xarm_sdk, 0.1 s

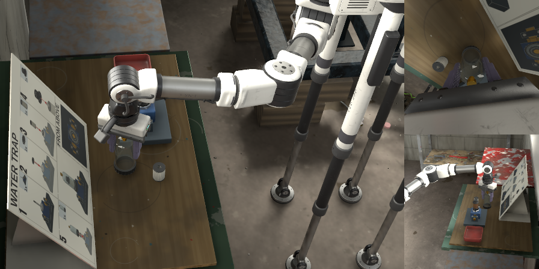R 764 358 78, 0 0 -100, 92 -39 1, 49. Base. Camera 768 1371 1338, -12 -64 -76, -99 9 7
arm.set_servo_cartesian([764.2, 358.0, 78.1, 179.7, 0.2, 67.2])
arm.set_gripper_position(381)
base.move(0.0, 0.0, 0.0)

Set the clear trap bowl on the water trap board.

arm.set_servo_cartesian([764.7, 357.4, 77.3, 179.7, 0.3, 67.2])
arm.set_gripper_position(513)
base.move(0.1, 0.0, 0.0)
